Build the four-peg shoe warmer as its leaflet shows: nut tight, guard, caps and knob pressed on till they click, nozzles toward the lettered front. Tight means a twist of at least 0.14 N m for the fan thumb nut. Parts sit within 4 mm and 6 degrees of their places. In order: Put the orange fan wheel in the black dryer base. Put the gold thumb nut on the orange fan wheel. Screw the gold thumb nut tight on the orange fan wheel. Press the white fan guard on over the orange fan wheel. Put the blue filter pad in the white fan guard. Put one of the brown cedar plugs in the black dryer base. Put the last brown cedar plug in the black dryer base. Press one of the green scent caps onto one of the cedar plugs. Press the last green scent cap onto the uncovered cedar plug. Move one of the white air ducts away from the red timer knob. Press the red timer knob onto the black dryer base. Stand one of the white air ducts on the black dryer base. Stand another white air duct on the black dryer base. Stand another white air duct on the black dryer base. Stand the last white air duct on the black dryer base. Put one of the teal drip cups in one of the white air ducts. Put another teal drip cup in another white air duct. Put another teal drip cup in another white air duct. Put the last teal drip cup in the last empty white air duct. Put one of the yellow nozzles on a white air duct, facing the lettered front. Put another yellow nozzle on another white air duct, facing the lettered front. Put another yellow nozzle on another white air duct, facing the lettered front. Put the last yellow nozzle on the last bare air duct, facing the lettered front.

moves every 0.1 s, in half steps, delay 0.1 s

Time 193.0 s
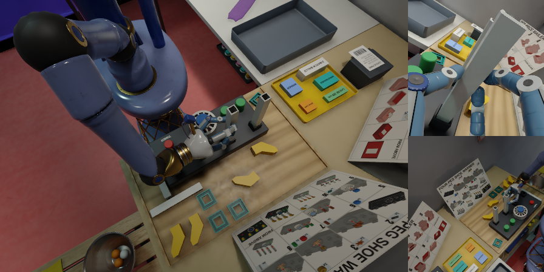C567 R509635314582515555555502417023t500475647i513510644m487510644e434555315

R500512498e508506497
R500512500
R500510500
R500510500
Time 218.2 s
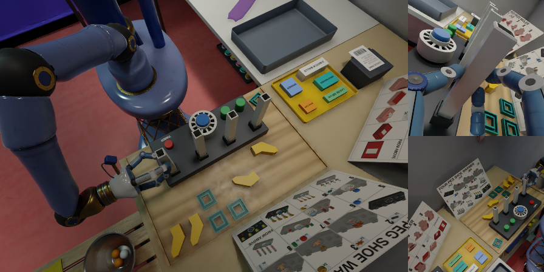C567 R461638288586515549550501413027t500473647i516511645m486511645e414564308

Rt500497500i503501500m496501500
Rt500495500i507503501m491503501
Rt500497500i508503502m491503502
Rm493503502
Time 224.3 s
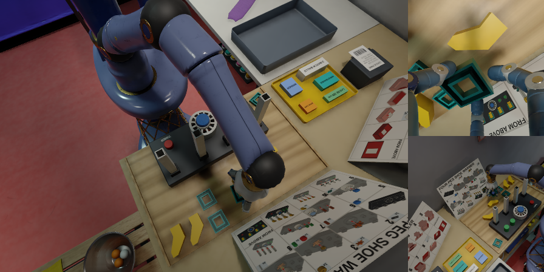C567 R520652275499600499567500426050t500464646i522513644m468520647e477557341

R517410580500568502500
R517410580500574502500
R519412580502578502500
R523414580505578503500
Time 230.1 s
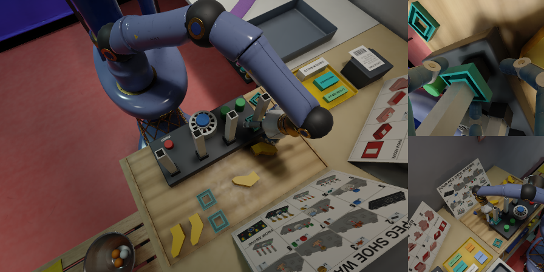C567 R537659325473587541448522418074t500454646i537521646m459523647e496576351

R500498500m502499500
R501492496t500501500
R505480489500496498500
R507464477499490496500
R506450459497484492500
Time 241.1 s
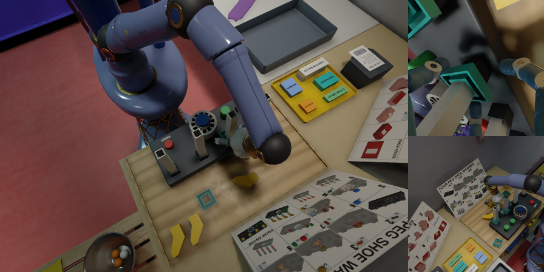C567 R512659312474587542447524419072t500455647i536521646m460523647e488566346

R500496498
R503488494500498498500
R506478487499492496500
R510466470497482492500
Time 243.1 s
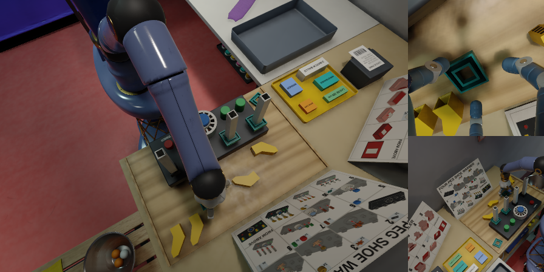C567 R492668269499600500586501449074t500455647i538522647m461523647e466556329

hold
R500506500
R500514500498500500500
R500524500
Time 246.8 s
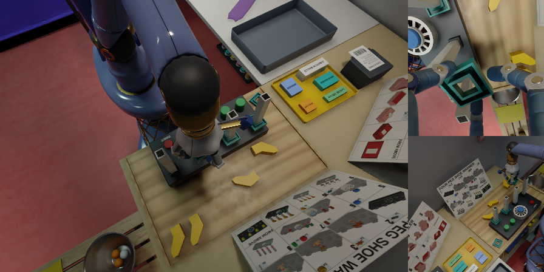C567 R490612289499600501463500407049t500464647i521512643m468520647e455534359

R490502556502526502500
R495520537500516502500
R498522516500510502500
R499514504
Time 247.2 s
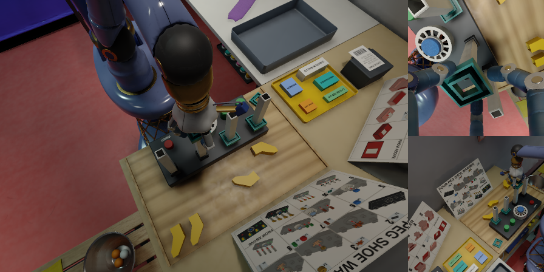C567 R488612299498600501446500416049t500464647i521512643m468520647e447530366

hold
hold
hold
R500502500
R502506500498496500500
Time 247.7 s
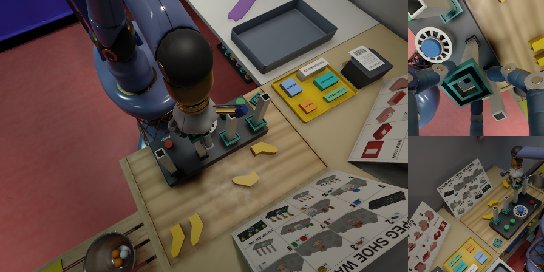C567 R488613299498600501446500416049t500464647i521512643m468520647e447530366

R502510500498494498500
R502510500
R500510500
R500512500498500500500
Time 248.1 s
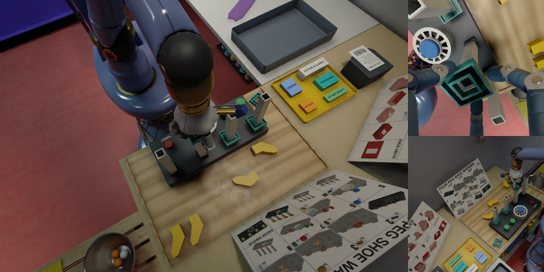C567 R488615299499600500448500414049t500464647i521512643m468520647e447530366

R500512500
R500510500
R500510498
hold
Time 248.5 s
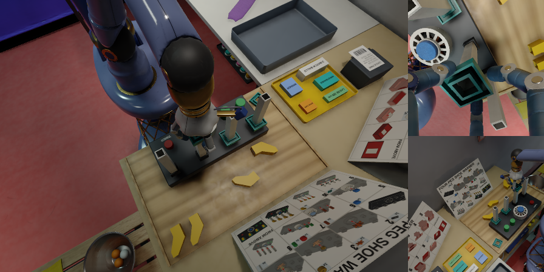C567 R488618299499600500448499414049t500464647i521512643m468520647e448530366

hold
hold
R500510500506500503500
R500526498513498506500
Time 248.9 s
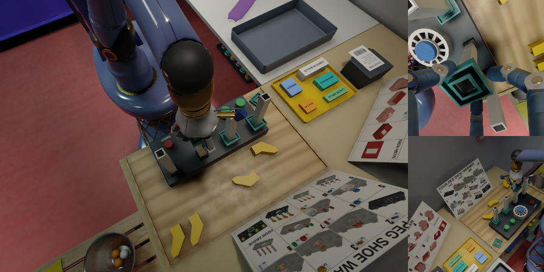C567 R488618299499600499448499414049t500464647i521512643m468520647e448530366

R503544495524498511500
R503560495533500518500
R503570495537500521500
R503572495537498521500
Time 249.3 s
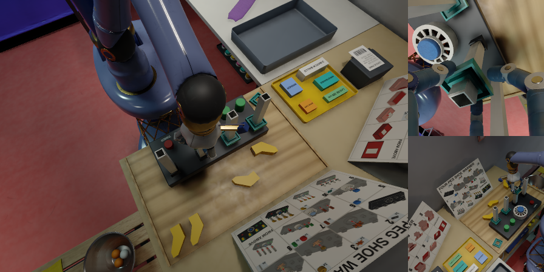C567 R488627299490598516448509415049t500464647i521512643m468520647e460537358

R501572496535498517500
R501572496530500516500
R500572498518500510500
R500570500e526538480
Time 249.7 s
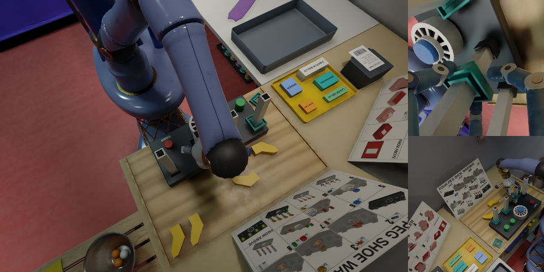C567 R488643299476588541447523419048t500464647i521512643m468518647e474553342

R500558500e519526491
R500544498
R500532498
R500520500
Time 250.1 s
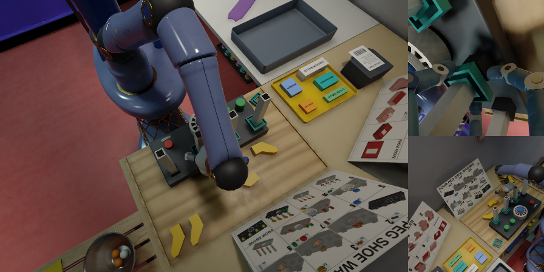C567 R488657299474587543446524419049t500464647i521512643m467518647e479561338

R500510500
hold
hold
Rt500508498m508492497
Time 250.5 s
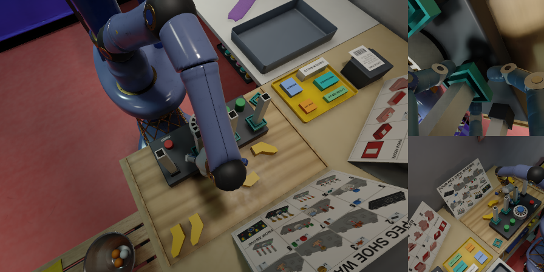C567 R488659299475587542446524419050t500463647i521512643m467519647e479561338

Rt500503499m503497499
Rt500499500m499500500
Rt500499500i501501500m499500500
R500498500t500498500i502501500m499500500
Rt500498500i503502500m498501500
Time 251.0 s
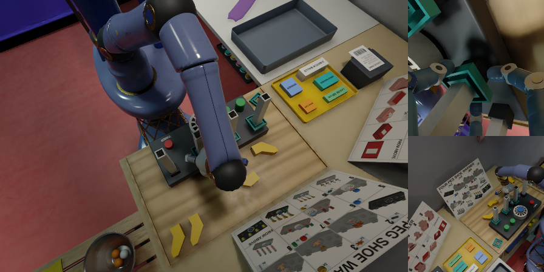C567 R488659299475587542446524419053t500461647i521513643m465520647e479561338

Rt500494500i508504501m495502500
Rt500493500i514508503m494503500
Rt500496500i513507503m497502500
R500500500i509505502
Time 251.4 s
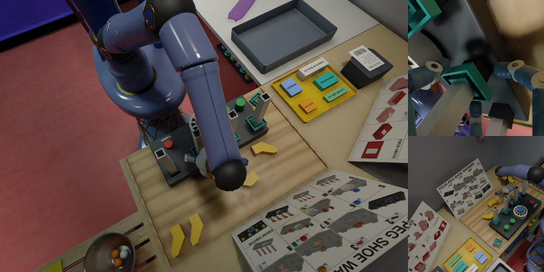C567 R488658299475587542446524419069t500455647i531518645m460522647e479561338

Ri505503501
hold
R500496498m501500499
R503486494500498498500
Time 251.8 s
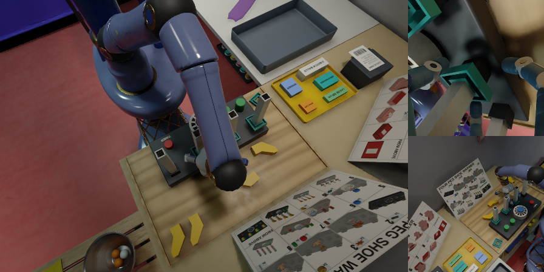C567 R488658299475587542446524419074t500455647i538522647m460523647e479561338

R508470487500496498500
R519444475499492496500
R532424465499486492500
R554416468498482488500
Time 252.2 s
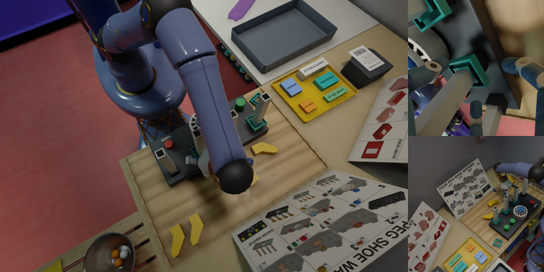C567 R491649295475588541451525417074t500455647i538522647m461523646e478560338

R578422479496482488500
R599436498494484487500
R610454519494484483500
R614468539489484481500
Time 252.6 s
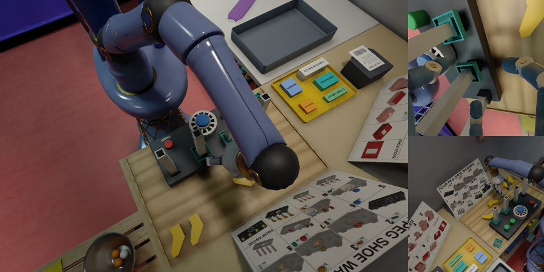C567 R513634292480592534466526409074t500455647i538522647m461523646e480562338

R612476553487482480500
R608482564487470476500
R603488570486456474500
R597494573488438471500e518484556
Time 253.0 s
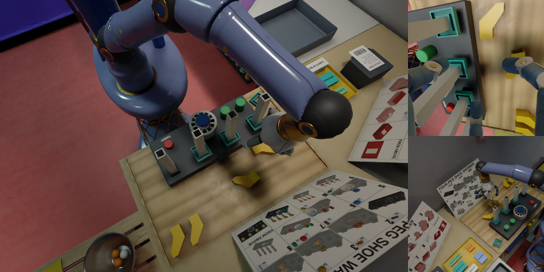C567 R534630303488597523487521403074t500455647i538522647m461523646e483561345

R589496574490420469500
R581500576492412469500
R573504577496412470500
R570510585498414470500
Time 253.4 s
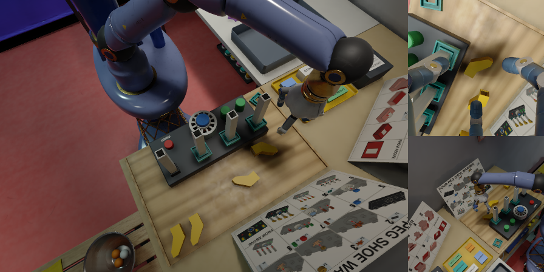C567 R553630319500599513548511413074t500455647i538522647m461523646e486557355

R565518592498420470500
R547530603498432474500
R523544606499446478500
R492560600499460482500
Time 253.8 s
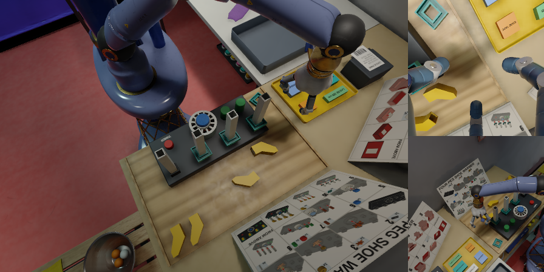C567 R566636340511598515588497453074t500455647i538522647m461523646e485555361

R462568588498472486500
R440572575499484490500
R430576564499492496500
R433576552502496500500
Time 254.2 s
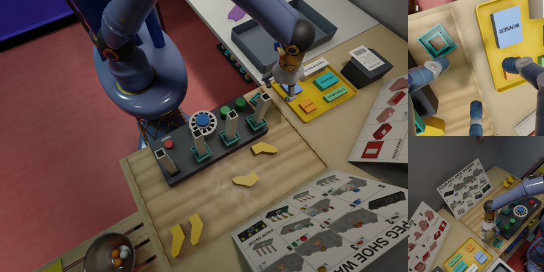C567 R557651359518597516595488470074t500455647i538522647m461523646e479547368

R443574538e497498508
R465560521500500500500
R487540508
R498520502
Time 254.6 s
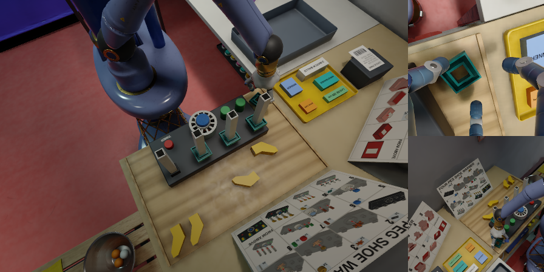C567 R546666366518597516595487471074t500455647i538522647m461523646e479547369

hold
hold
hold
R500506498
R500514498498500502500
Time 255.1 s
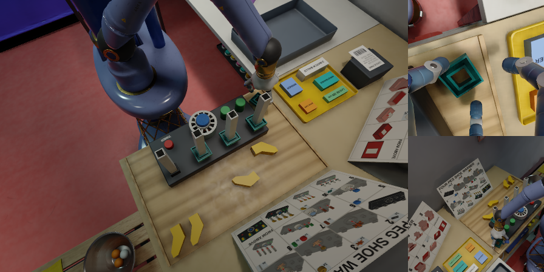C567 R546667366518597516595488471074t500455647i538522647m461523646e479547369

R500524498
R500532500
R498528500
R498518500
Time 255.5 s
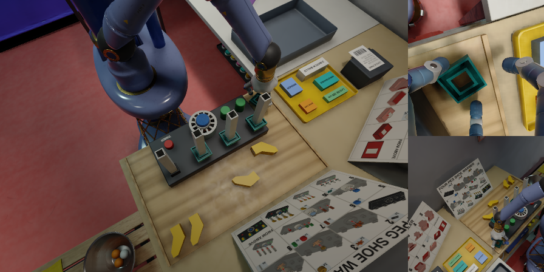C567 R546671366516597516595489471074t500455647i538522647m461523646e482550369

R500508500
hold
R500500500
Rt500503500i498498500m502498500
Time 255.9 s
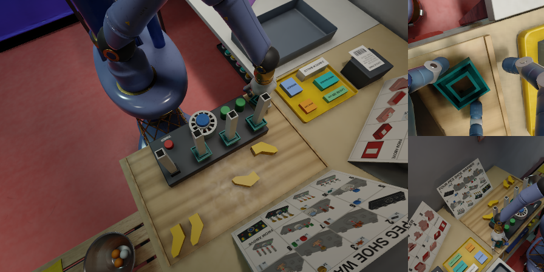C567 R546674366517597516595488471074t500455647i538522647m461523646e483551368

Rt500509500i493496500m507496500
Rt500512500i490494500m510494501
Rt500502499i497499499m502499500
Rt500504498i495497498m506496498
Rt500507498i492495498m510493497
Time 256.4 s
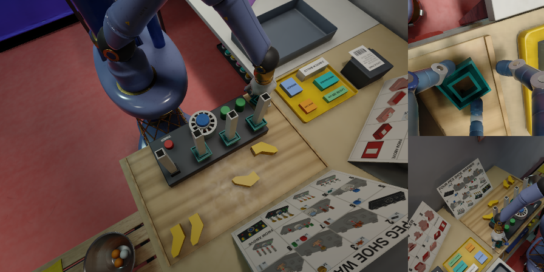C567 R546674366517597516595488471059t500462647i531518647m466520647e483551368

Rt500509498i491495497m510492497
Rt500510498i492496498m510491497
Rt500510498i495497499m509489497
hold
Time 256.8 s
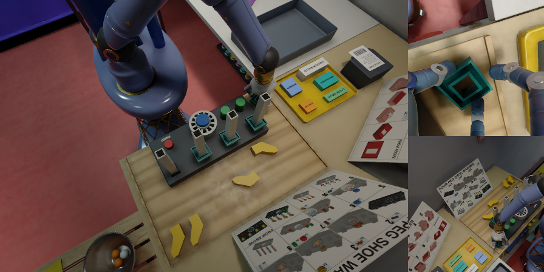C567 R546674366517597516595488471051t500463646i523513644m470521646e483551368

hold
R498486500
R496466499
R487440492500502500500m508487497
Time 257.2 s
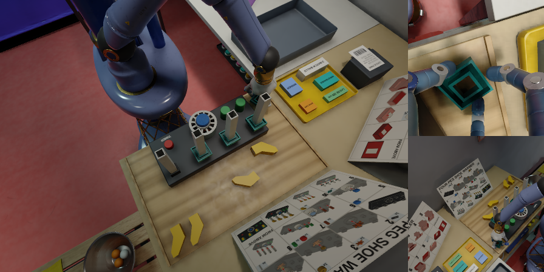C567 R546673366517597516595488471048t500464646i520511643m470521646e482550368

R473418482500504500500
R453406470500512500500
R438404460500520502500
R431408453502526502500
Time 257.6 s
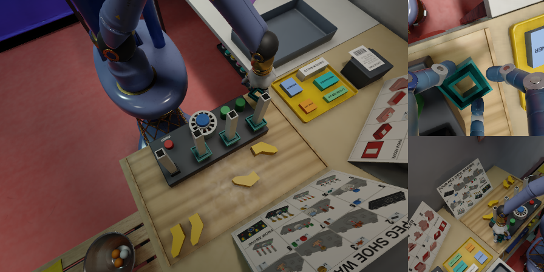C567 R541657362518597515594488467048t500464646i520511643m469520646e471540370

R426414450502532502500
R422422446504540501500
R418426445506548503500
R415430441506554503500
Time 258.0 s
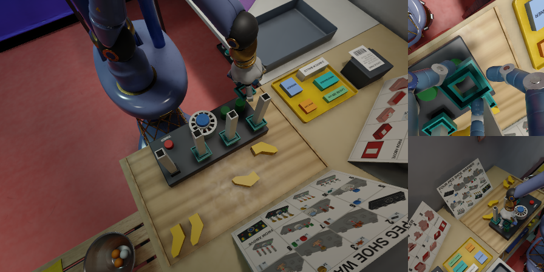C567 R525638351522597512583488445048t500464646i520511643m469520646e450530371

R413434439506562503500
R412440435507568505500
R412444432505574507500m508487497
R413448427503578508500
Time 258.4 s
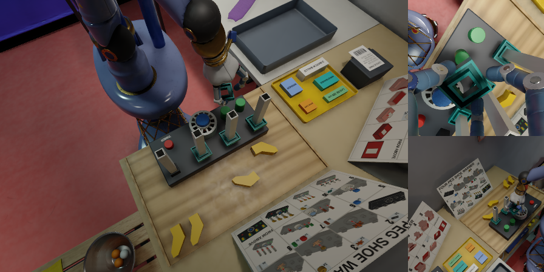C567 R507623338525597506551492414048t500464646i520511643m469520646e430526374

R415450425499578508500
R418456421495576509500
R421462414493572507500
R425468408495564507500
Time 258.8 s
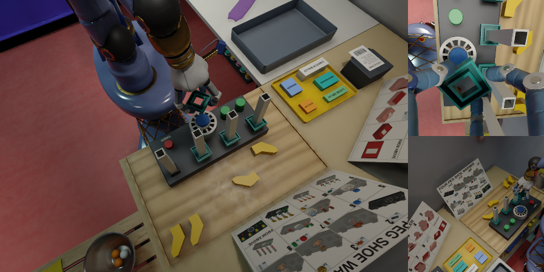C567 R488613321521598493496494400049t500463646i520511643m468520646e418525378

R428474403495556505500
R431482399497544505500
R436490400496536503500
R448502414496526503500
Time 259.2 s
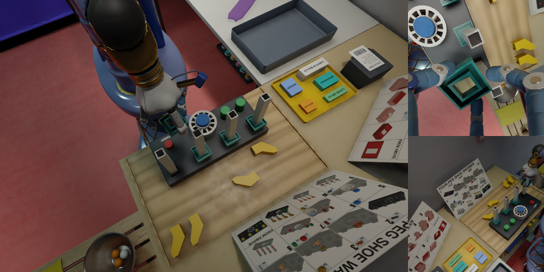C567 R471607298513598483454491412049t500463646i520511643m468520646e422525375

R461514437498518502500
R479524463498512500500
R492528483498508500500
R497518496
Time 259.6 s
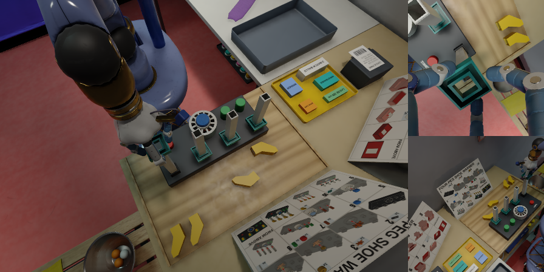C567 R464610287510598481444490418049t500463646i520511643m468520646e426526371

hold
hold
hold
R500502500
R502506500498498500500
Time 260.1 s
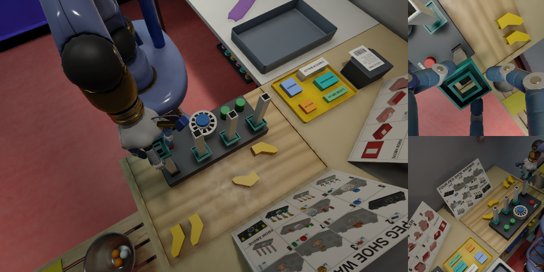C567 R464612286509598480443489419049t500463646i520511643m468520646e427526371

R502510502498496500500
R502512502498496500500
R500510500
R500510500
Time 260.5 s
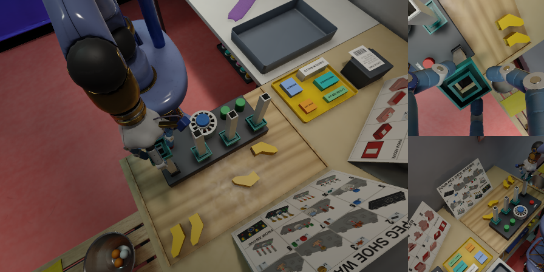C567 R464614286510597479445488418049t500463646i520511643m468520646e427526370

R500512500500498500500
R500512500
R500510500
R500508500
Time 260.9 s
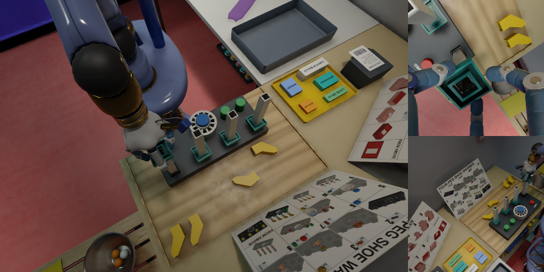C567 R464616286510597479446488417049t500463646i520511643m468520646e428526370

hold
hold
hold
R500504500505500503500
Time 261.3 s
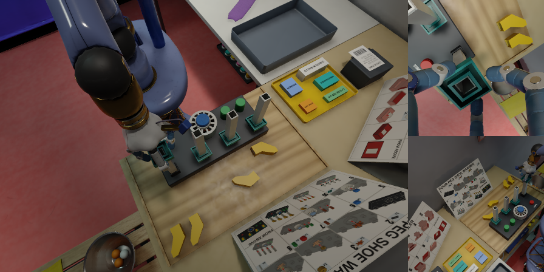C567 R464617286510597479445488417049t500463646i520511643m468520646e428526370

R500508498511500507500
R501516496520500511500
R503526495529500516500e567518448
R505532495537502521500
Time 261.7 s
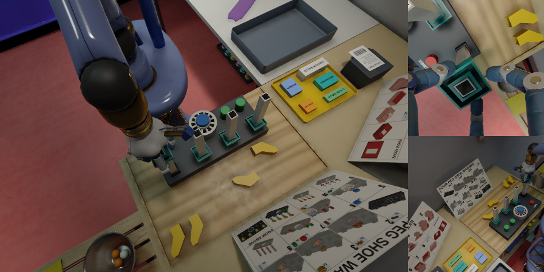C567 R464621286502600493446495416049t500463646i520511643m468520646e437528362

R505538493540500523500
R501550494539500521500
R501558496537502521500
R501564496537502519500
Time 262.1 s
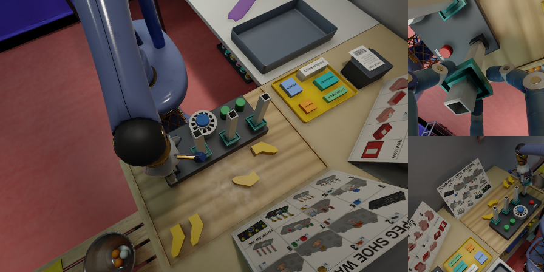C567 R464630286487597519445509417049t500464646i520511643m468520646e451535350

R501566496535500517500
R502566498526500515500
R500564500518500510500
R498564500509500505500
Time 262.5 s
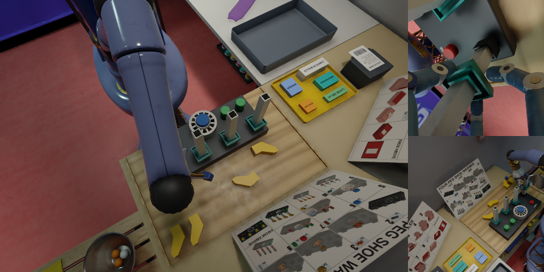C567 R464643286475588541443521421049t500464646i520511643m468520646e462550334

R500562498
R500548500
R500536500
R500526500
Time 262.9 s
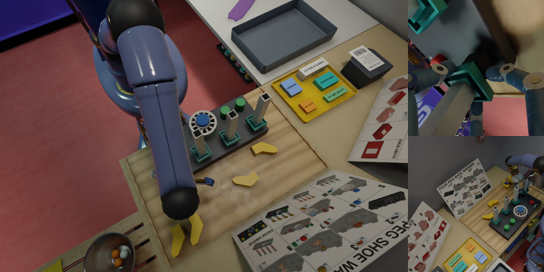C567 R464655286474587543442522421049t500463646i520511643m468520646e466557328

R500518500
hold
R500502500
hold
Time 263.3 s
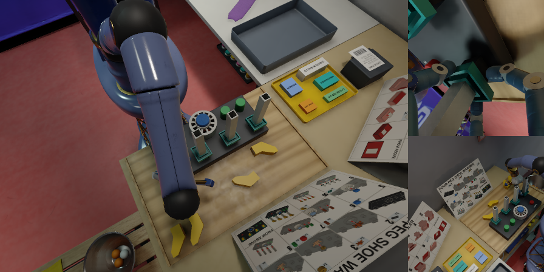C567 R464659286474587543443522421049t500463646i520511643m468520646e466559327

hold
Rt500505499m504494499
Rt500499500m501500500
Ri501501500m499500500
Rt500499500i502501500m499500500
Rt500498500i503502500m498500500
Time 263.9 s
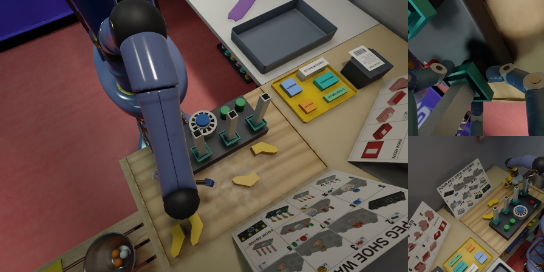C567 R464659286474587542443522421051t500462647i520511643m467521647e466559327

Rt500497500i503502500m498501500
Rt500492500i513507502m492503500
Rt500494500i515508503m494503500
Rt500497500i513507502m497501500
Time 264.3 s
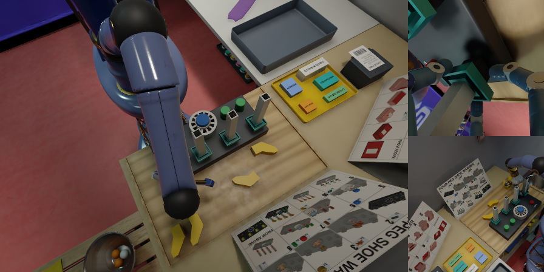C567 R464659286474587542443522421060t500458647i525515644m464522647e466559327

Ri507504501
hold
Ri502501500
R502492498502496498500i501501500
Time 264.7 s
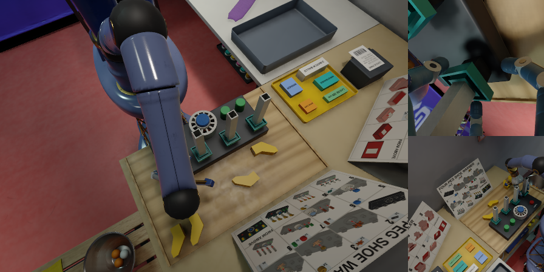C567 R464659286474587542442522421074t500455647i538522646m461523647e466559327

R505482491503486495500
R514470482509470491500
R524462472514450484500
R532466465517432479500t500506500i496498500m505497500
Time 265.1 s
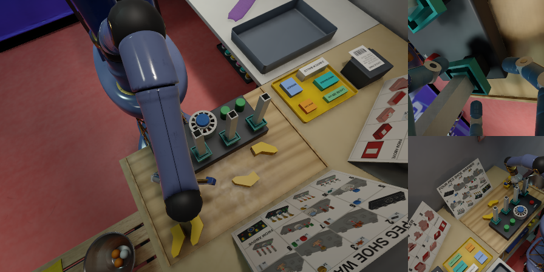C567 R465655284473586542453526416074t500455647i539522646m461523647e466559326

R537476463519422475500t500510500m509494500
R535484463520418471500t500505500i496498500m504497500
R528490466522416471500t500505500i496498500m505497500
R522492467522416471500i496498500
